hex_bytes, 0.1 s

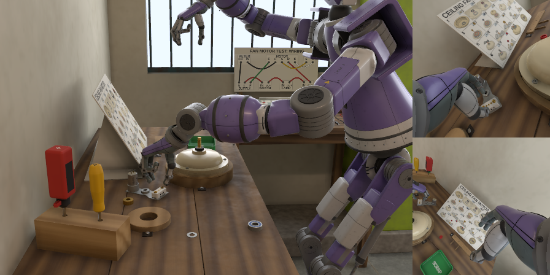R -58 115 1542, 0 100 0, -94 0 -33, 62, tips 15 8 125, 24 86 126, 6 85 125, -10 40 66. L -127 454 1097, -5 100 2, 90 6 -44, 32, tips 15 -23 124, 23 -71 125, 6 -70 125, -10 -40 66. Base. Camera 509, 0 29 96, 100 -1 0

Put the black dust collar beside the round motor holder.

80080080080080080059E8008008008008008008008008008008008008017FD7A6800800800A96800800800800800800800800800800800800800800800
